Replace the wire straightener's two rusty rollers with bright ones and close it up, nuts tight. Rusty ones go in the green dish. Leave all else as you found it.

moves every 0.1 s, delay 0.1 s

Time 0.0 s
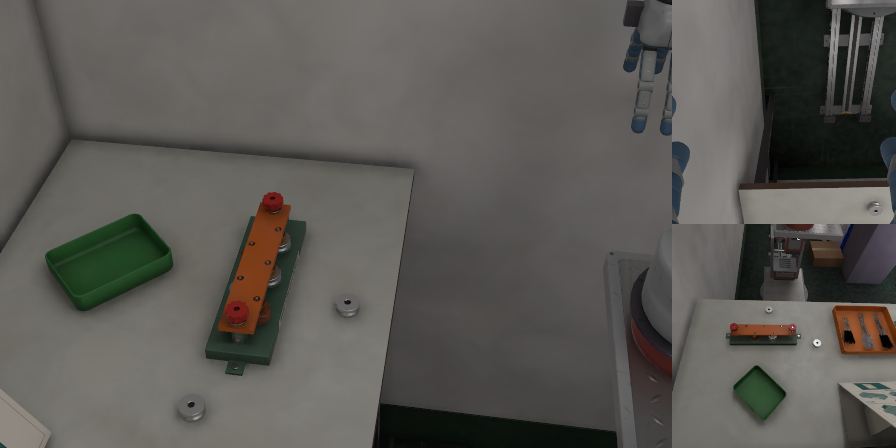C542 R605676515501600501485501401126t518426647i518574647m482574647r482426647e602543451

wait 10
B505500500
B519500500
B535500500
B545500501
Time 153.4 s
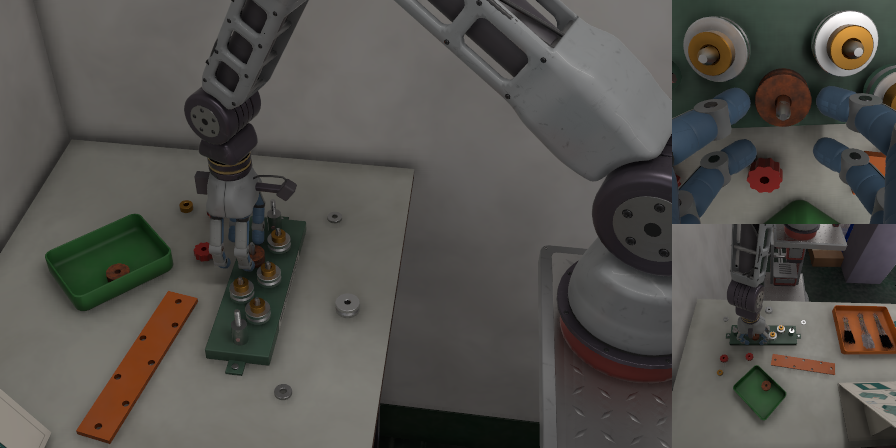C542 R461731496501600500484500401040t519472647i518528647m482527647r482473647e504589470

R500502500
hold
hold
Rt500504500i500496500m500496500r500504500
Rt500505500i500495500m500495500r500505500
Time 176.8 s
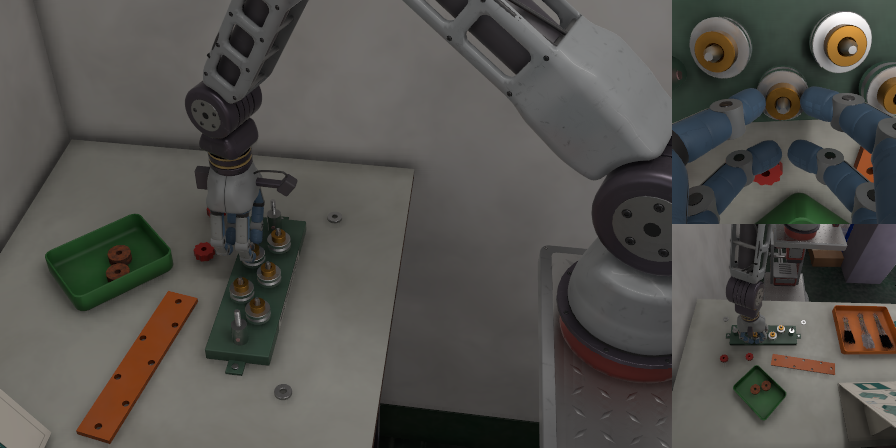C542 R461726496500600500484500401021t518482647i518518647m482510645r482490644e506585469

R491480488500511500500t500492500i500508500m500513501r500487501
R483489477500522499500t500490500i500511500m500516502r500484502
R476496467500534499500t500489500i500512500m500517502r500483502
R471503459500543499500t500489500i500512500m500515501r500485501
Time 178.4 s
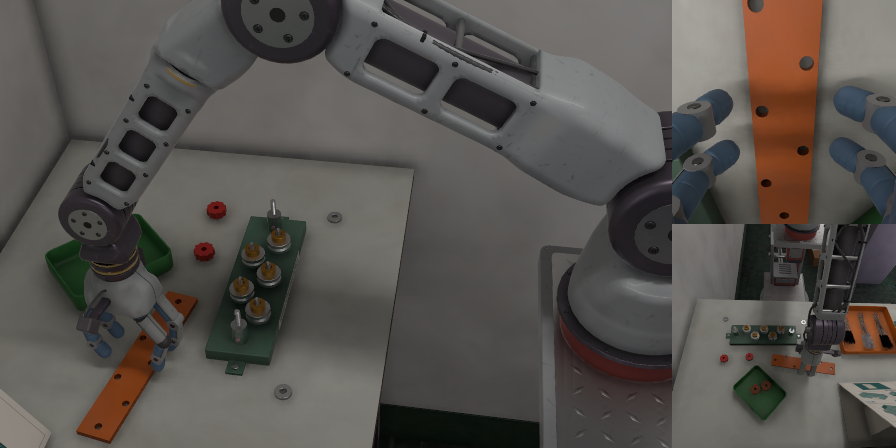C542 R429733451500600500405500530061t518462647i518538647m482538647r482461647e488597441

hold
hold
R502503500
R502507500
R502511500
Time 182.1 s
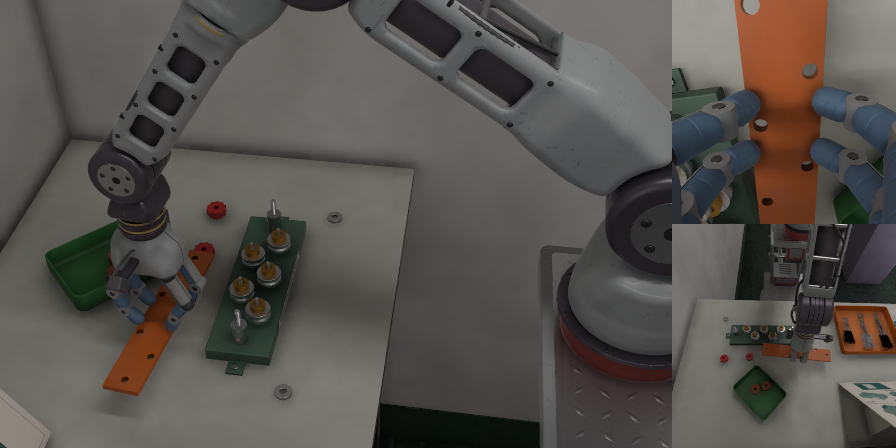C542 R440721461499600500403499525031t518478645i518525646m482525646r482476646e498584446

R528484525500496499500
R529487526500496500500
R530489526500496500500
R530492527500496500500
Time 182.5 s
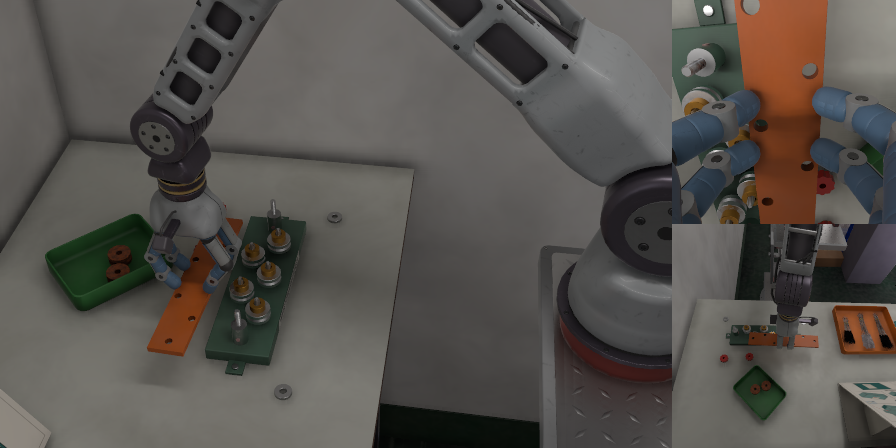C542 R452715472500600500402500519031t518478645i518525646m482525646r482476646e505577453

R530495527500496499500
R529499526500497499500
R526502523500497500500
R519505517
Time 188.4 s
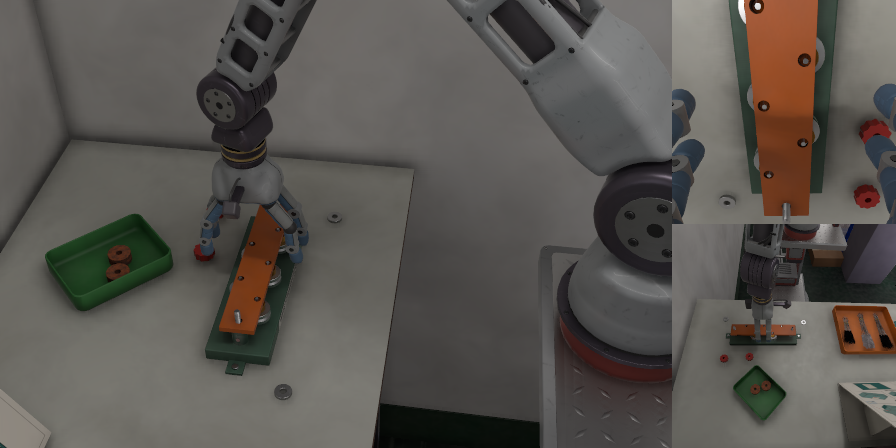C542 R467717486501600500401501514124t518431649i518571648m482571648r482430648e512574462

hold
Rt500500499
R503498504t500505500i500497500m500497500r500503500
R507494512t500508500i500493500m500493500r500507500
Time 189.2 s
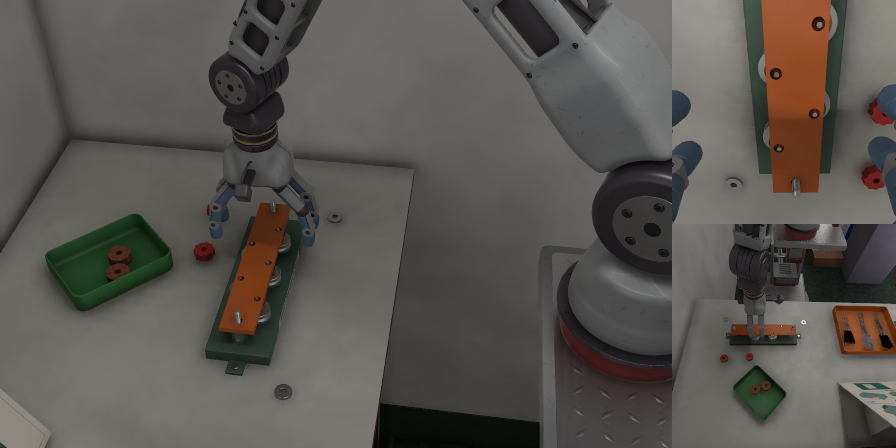C542 R472713494501600500401501514108t518438647i518562647m482562647r482438647e517572466

R516495525t500505500i500490500m500490500r500511500
R516497525t500505500i500489500m500490500r500511500
R516499526500500500500t500507499i500489499m500489499r500511498
R516501525t500507499i500488494m500488494r500512493
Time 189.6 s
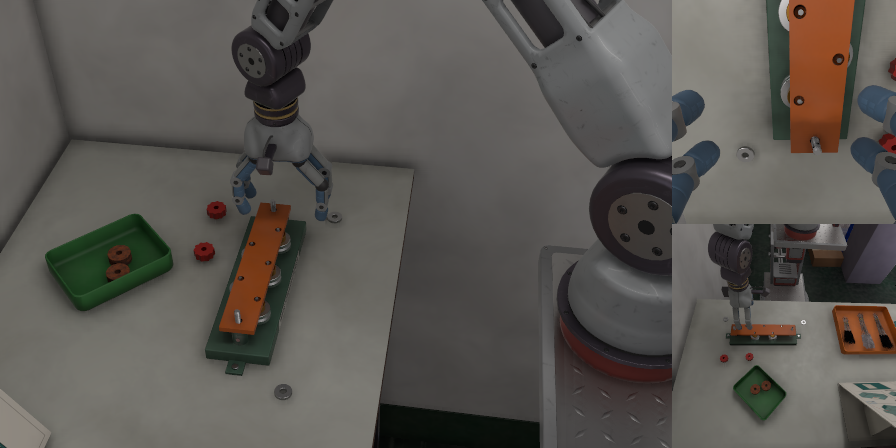C542 R479712504501600500401501514088t518446647i518549647m482550647r482451647e522571472

R516505525t500508500i500489490m500488490r500512489
R516508524t500508498i500489487m500489487r500511487
R515511524500500500500t500509494i500490489m500490489r500510490
R514513522t500509491i500490493m500490493r500510494
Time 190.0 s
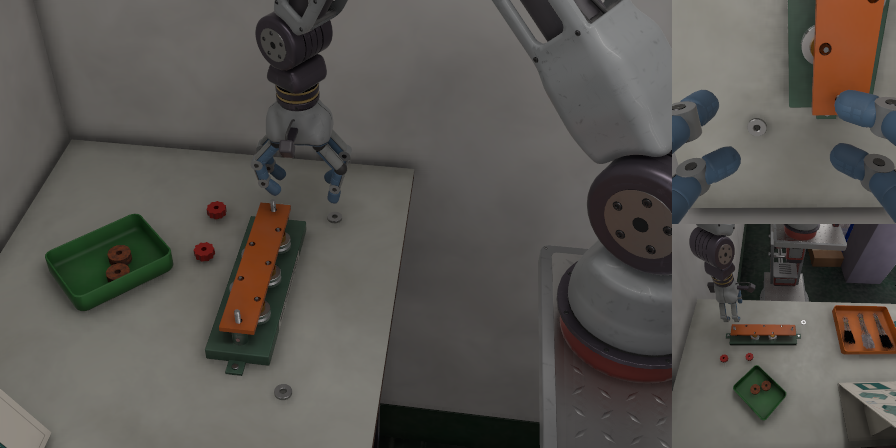C542 R486714515501600499401501514062t518456645i518534635m482534635r482467634e525574479

R513517521t500509488i500491497m500491497r500509498
R512519519t500509489i500497499m500497499r500503499
R511522517t500509493i500496500m500496500r500503500
R510524515t500508497
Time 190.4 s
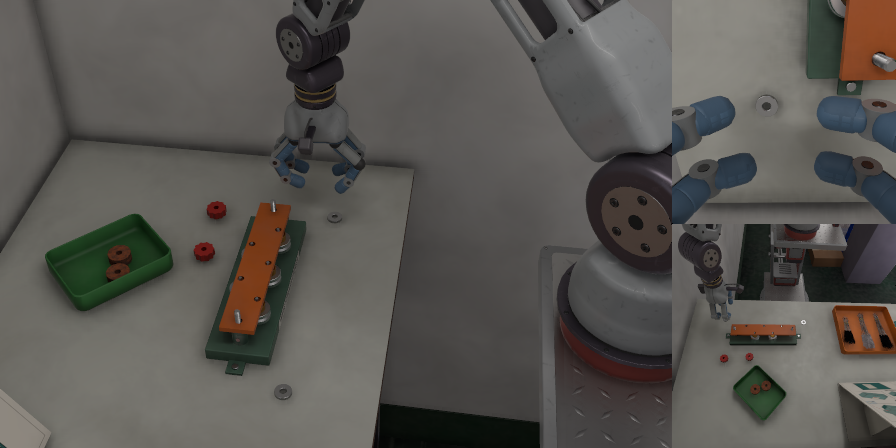C542 R491721523501600499401501514041t518468632i518525630m482526630r482475630e525580486

R509525514t500507499
R508526512t500496503i500497499m500497499r500503499
R507525510t500503500i500499500m500499500r500501500
R505521508
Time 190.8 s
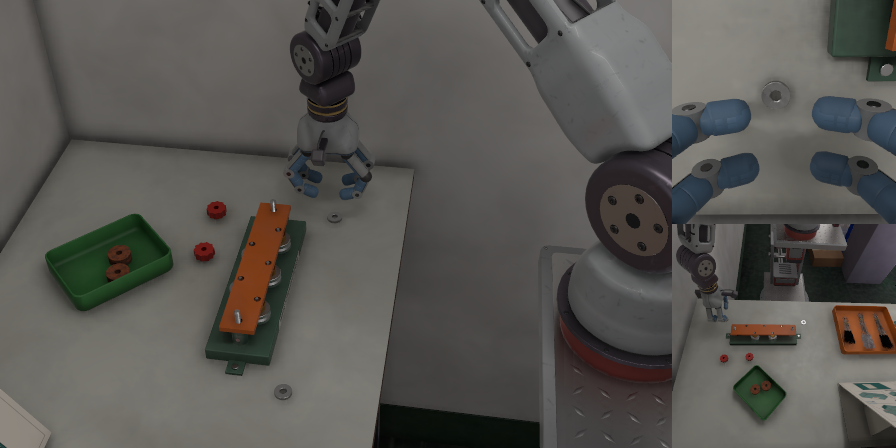C542 R495732529501600499401501514034t518472632i518522630m482522630r482477630e524588493

R503514505
R501507502i500501500m500501500
hold
hold
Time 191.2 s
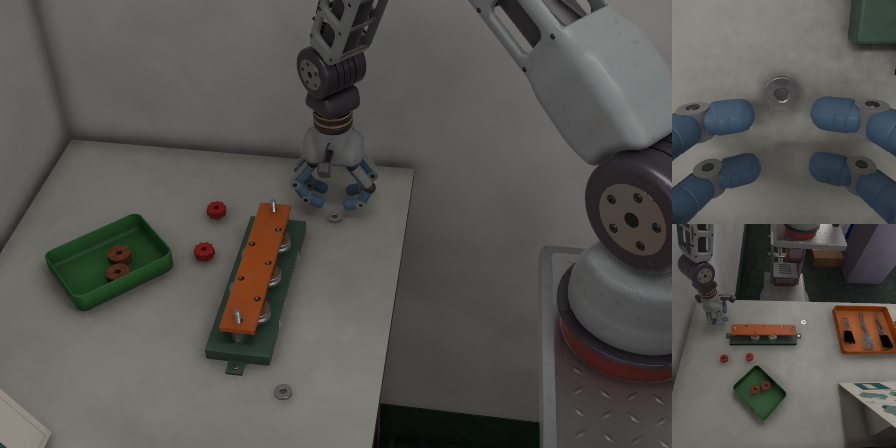C542 R496737530501600499401501514030t518477630i518523630m482523630r482477630e524591495

R501502499
R501506499
R501511499
R500513500
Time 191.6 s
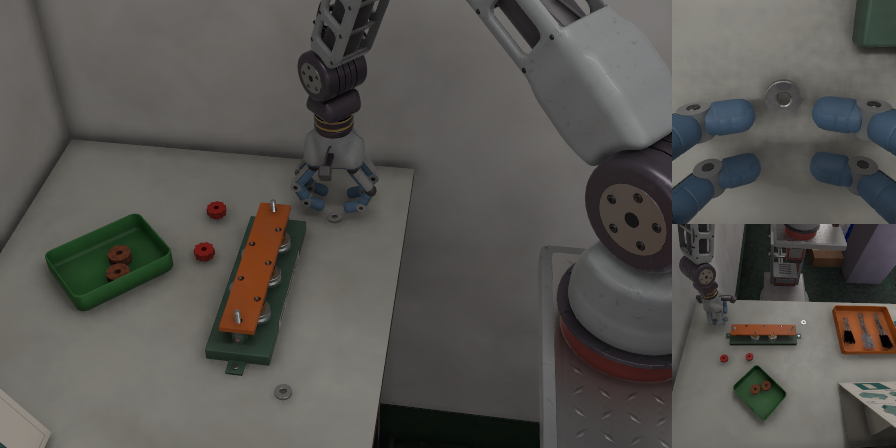C542 R496739530501600499401501514030t518477630i518523630m482523630r482477630e523593496

R500512500501500501500
R500509500
R501505500500500500500
R500502500
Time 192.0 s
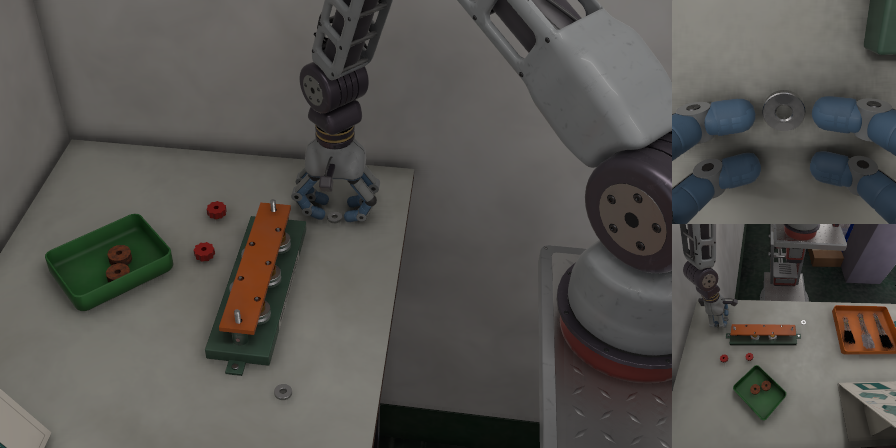C542 R496743530500600500401500514030t518477630i518523630m482523630r482478630e522595497

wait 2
Rt500503500i500497500m500497500r500503500
Rt500505500i500495500m500496500r500505500
hold
Rt500503500i500495500m500496500r500504500
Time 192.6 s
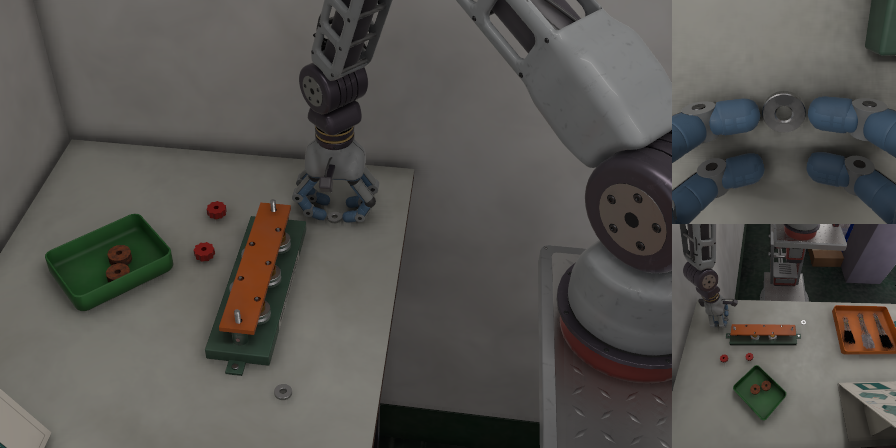C542 R496743530500600500401500514023t518481630i518520630m482520630r482481630e522595497

Rt500502500i500496500m500496500r500504500
Rt500497500i500501500m500496500r500504500
Ri500501500m500496500r500504500
R500501500m500496500r500504500
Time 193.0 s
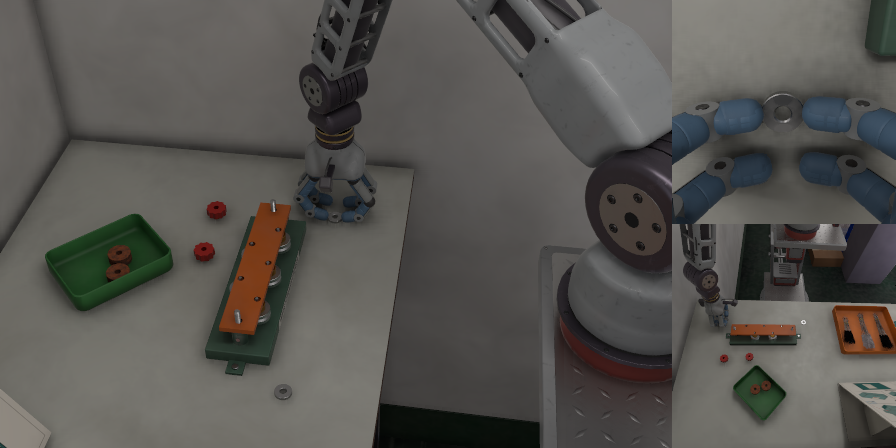C542 R496743530500600500401500514023t518480630i518518630m482516630r482486630e522595497

Rm500496500r500504500
R500501500m500496501r500504501
Rm500496501r500504501
Rm500496501r500504501
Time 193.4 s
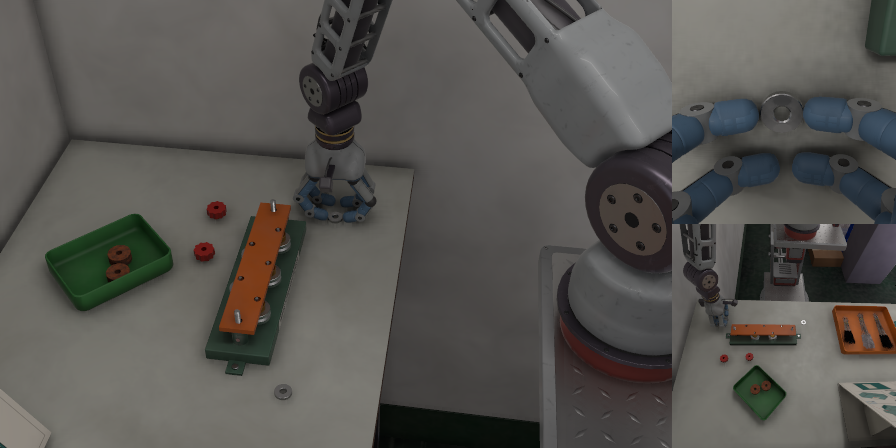C542 R496743530500600500401500514024t518479630i518519630m482511630r482490630e522595497

R500502500m500495500r500505500
Rm500495500r500505500
R500501500m500495500
Rt500505499i500497499m500498499r500502499
Rt500507498i500494498m500496497r500505497
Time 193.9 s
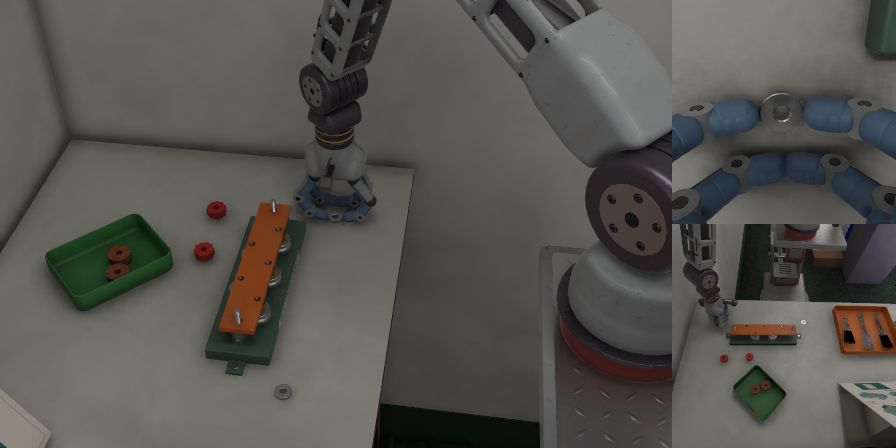C542 R496743530500600500401500514024t518479630i518519630m482507631r482494631e522595497

Rt500507499i500494498m500495497
Ri500494498
hold
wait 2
R500498500
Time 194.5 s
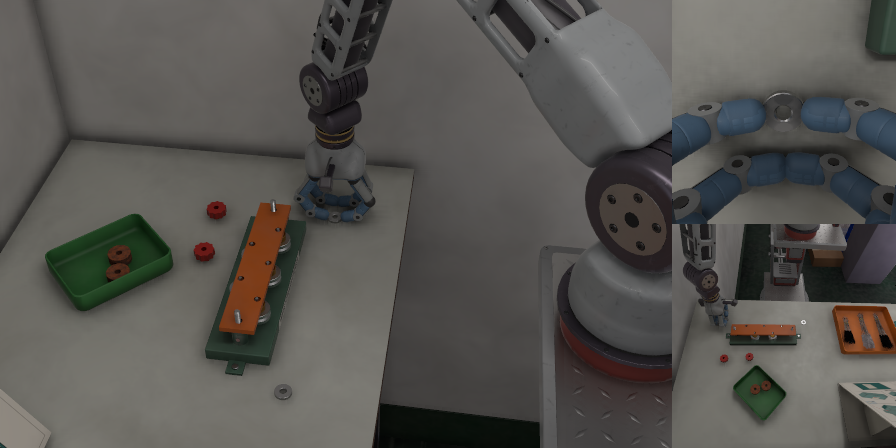C542 R496743530500600500401500513018t518483630i518517630m482507630r482495630e522595497

R500495500
R500493500501500501500
R499490500
R498483499
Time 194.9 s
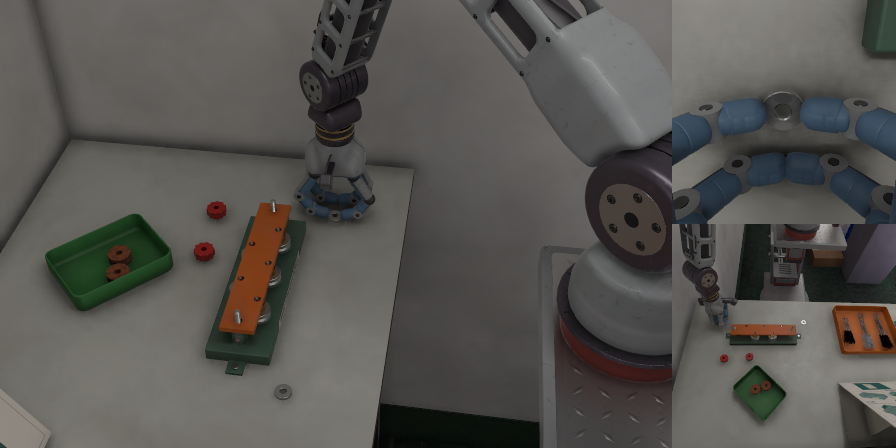C542 R496741530499600500401499513018t518483631i518517630m482507630r482495630e523593496

R494476497
R484467492
R474462488
R466465484
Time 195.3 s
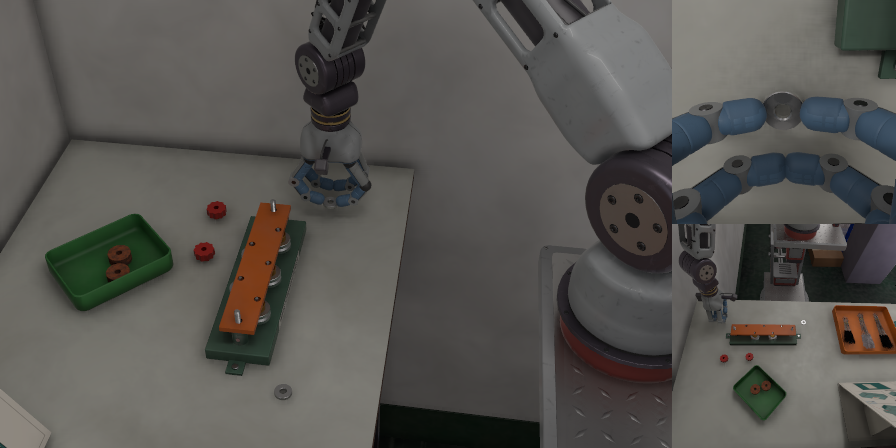C542 R491730528499600501401499514018t518483631i518517630m482507630r482495630e523584489

R463474483
R466485484
R471494487
R479501490
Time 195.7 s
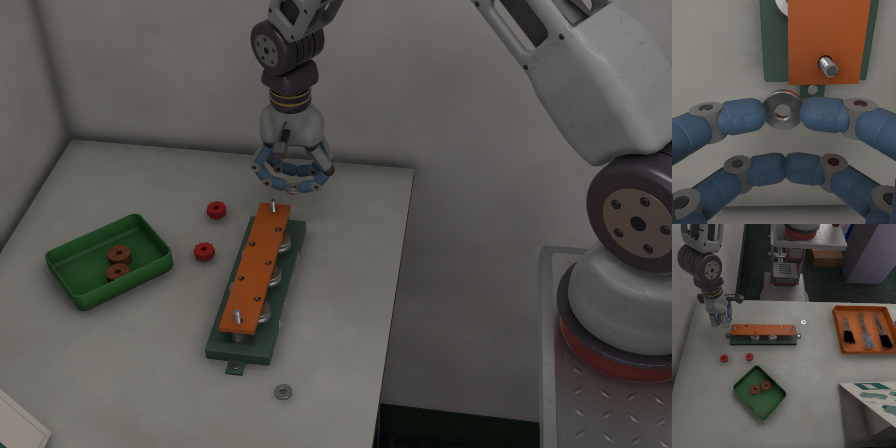C542 R477720521500600501401499514018t518483631i518517630m482507630r482495630e518582482

R486505493
R494505497
hold
hold
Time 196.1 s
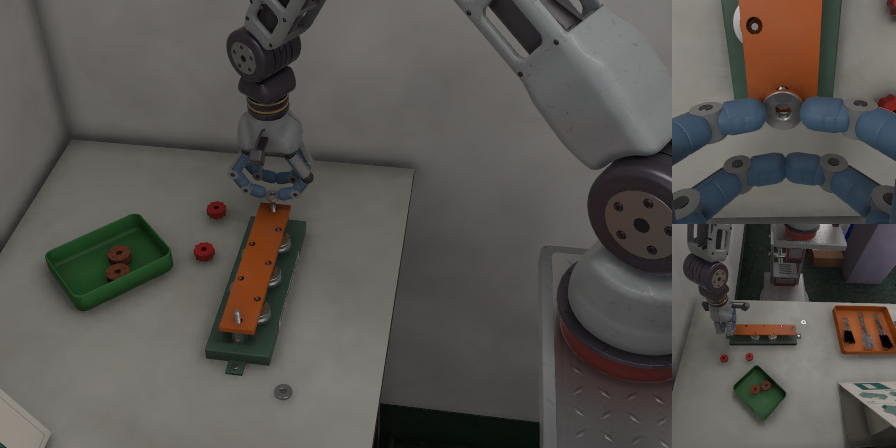C542 R472721519500600501401500514018t518483631i518517630m482507630r482495630e516583481

hold
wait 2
R500501500
R500502500499501499500
R500504500t500504497i500495498
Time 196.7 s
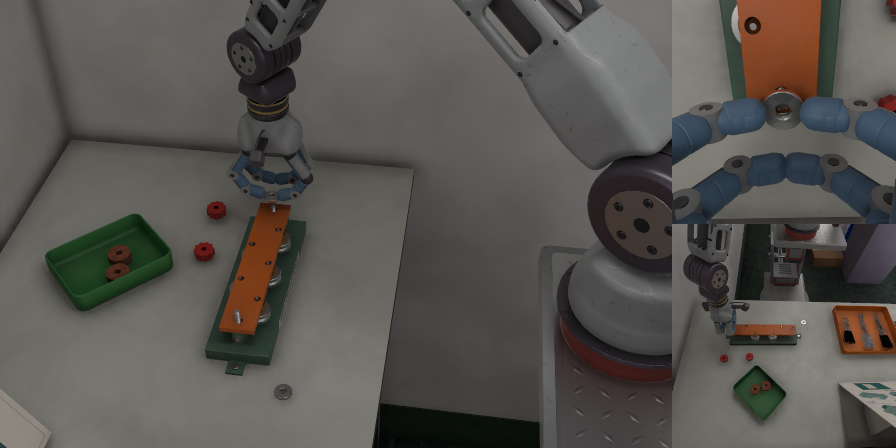C542 R472722519500600500401500514018t518483631i518517630m482507630r482495630e516584481

R500505500
R501506500
R500506500
R500506500
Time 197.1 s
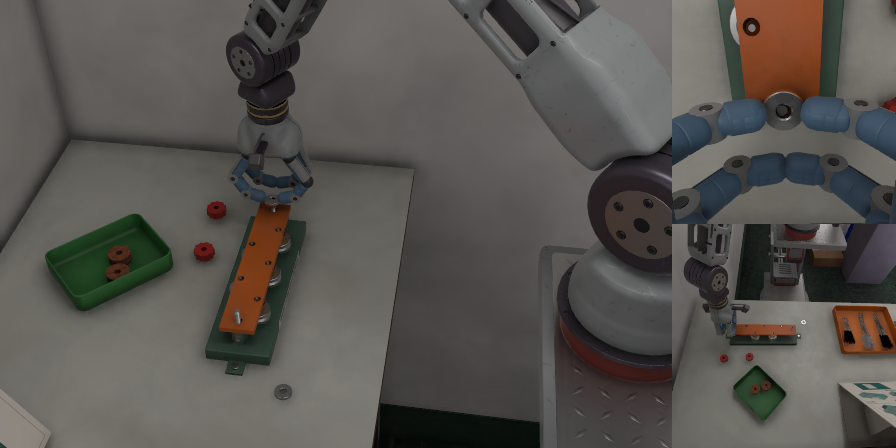C542 R473724519500600500401500514018t518484630i518517631m482507630r482495630e515585482

R500506500
R500505500
R500505500
R500505500
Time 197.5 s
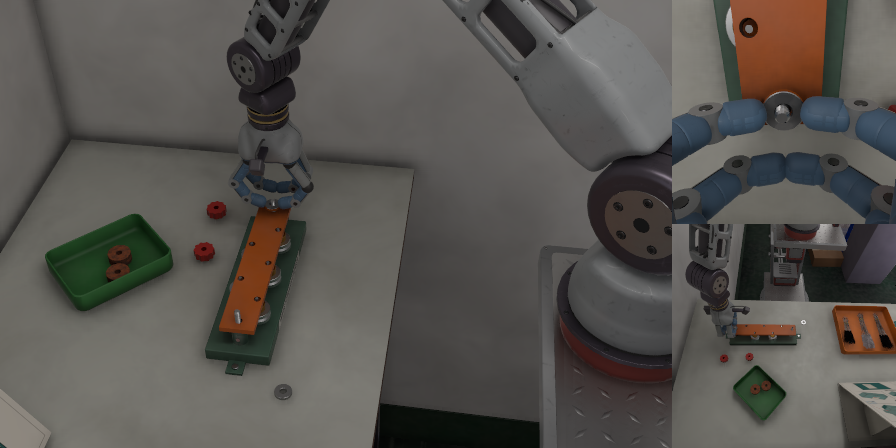C542 R473726519500600500401500514018t518484630i518517630m482507630r482495630e514587482

R500505500
R500503500
R500502500
hold
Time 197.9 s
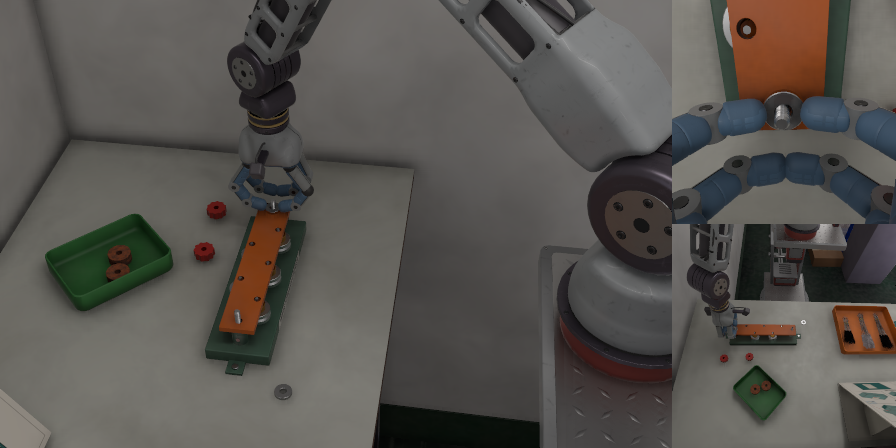C542 R473727519500600500401500514018t518483630i518517630m482507630r482495630e514588483

hold
Rt500503499i500496499m500496498r500504498
Rt500501500i500499500m500499500r500501500
R500500499t500499500i500501500m500501500r500499500
hold
Rt500498500i500502500
Rm500501500r500499500
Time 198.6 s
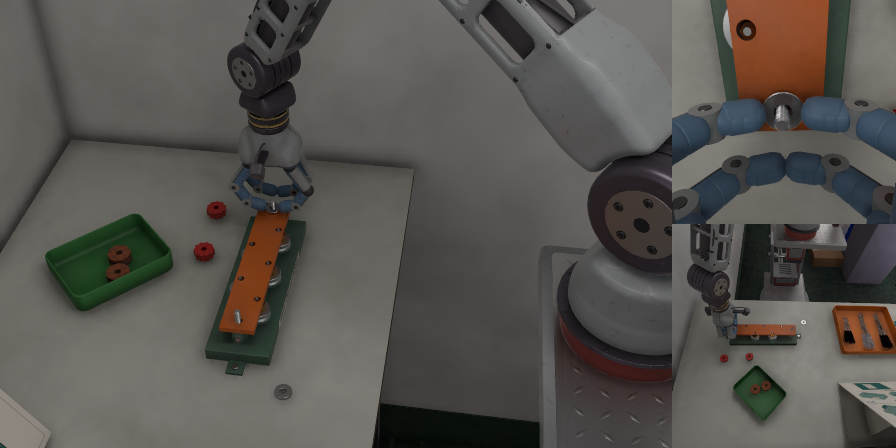C542 R473728519500600500401500514020t518482630i518518630m482508630r482493630e514588483

Rt500497500i500504500m500505500r500495500
R500498501t500494500i500507500m500512500r500488500
R500490501t500493501i500508500m500514500r500485500
R499482501500498500500t500496500i500505500
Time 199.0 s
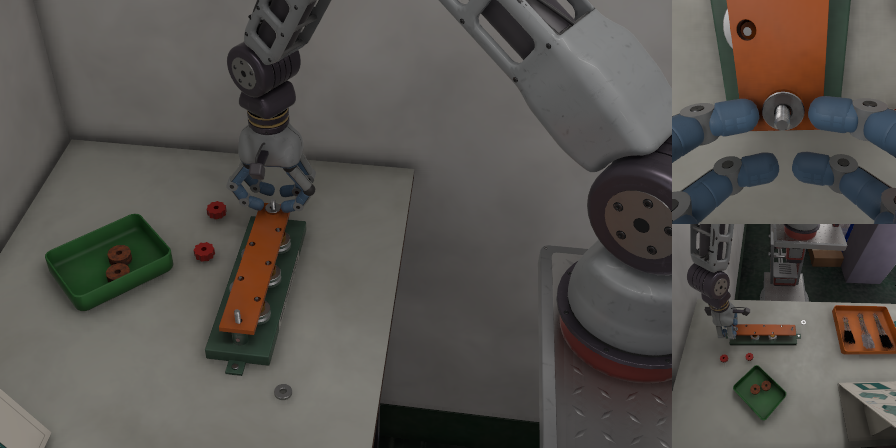C542 R473727519500600500401500514029t518478630i518523630m482515630r482486630e514588483

R492481502500490500500t500500501i500502500
R482486506500479500500t500502500i500499500
R471499511500465500500i500498500
R464511514500453501500i500497500
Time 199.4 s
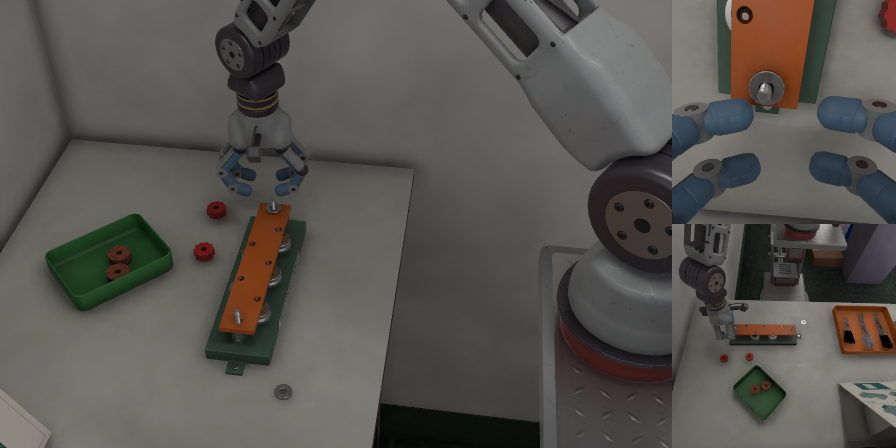C542 R468720521500600500400500494033t518477631i518526631m482523630r482477631e515585481

R462520514500448501500
R465524513500449501500
R472526511500456500500
R479524508500466501500
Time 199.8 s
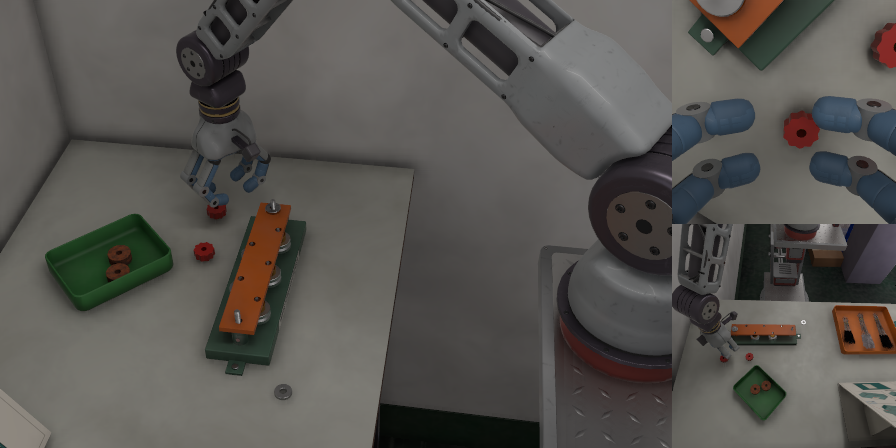C542 R452730527501600500434500425030t518477631i518523630m482523630r482477631e505602484

R486518505501477501500
R492514503501486501500
R496507502500493500500
R499503501
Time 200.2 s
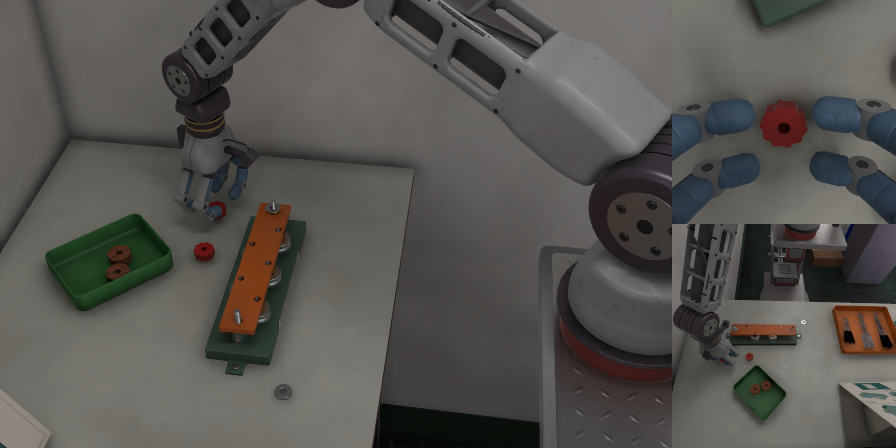C542 R448736528500600500453500412030t518477631i518523630m482523630r482477631e502609486

hold
hold
R500503499
R501506499501500501500
R501510499
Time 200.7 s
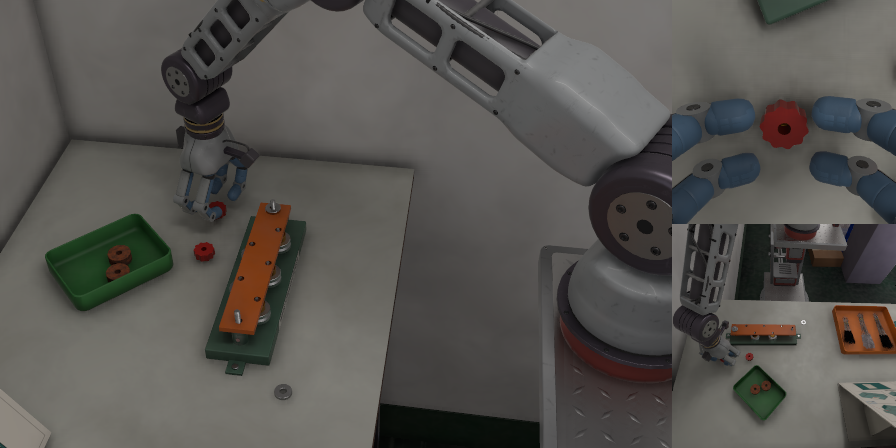C542 R448737528500600500453500411030t518477631i518523630m482523630r482477631e502610486

R500511500
R500511500
R500508500
R500505500
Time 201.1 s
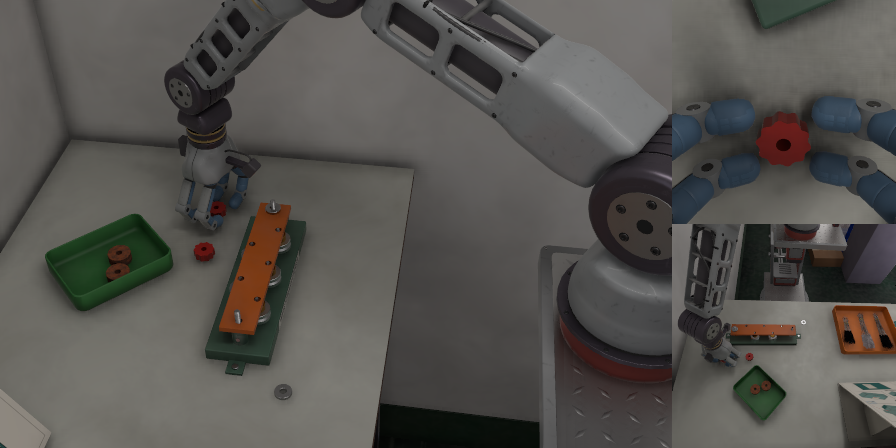C542 R448741528500600501454500411030t518477631i518523630m482523630r482477631e501612486

hold
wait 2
Rt500503500i500497500m500497500r500503500
Rt500504500i500495500m500495500r500505500
Rt500504500
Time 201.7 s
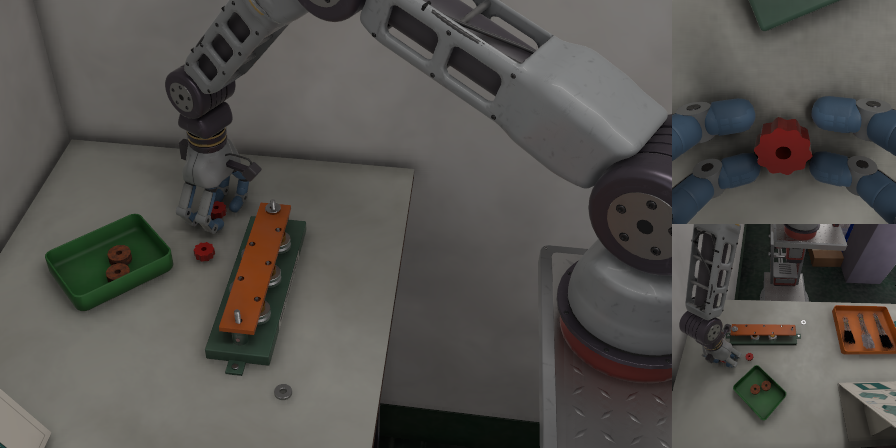C542 R448742528500600501454500411027t518479631i518522630m482522630r482478630e501613486

Rt500503500i500495500m500495500r500505500
Rt500503500i500495500m500495500r500505500
Rt500503500i500495500m500495500r500505500
Rt500503500i500495500m500495500r500505500
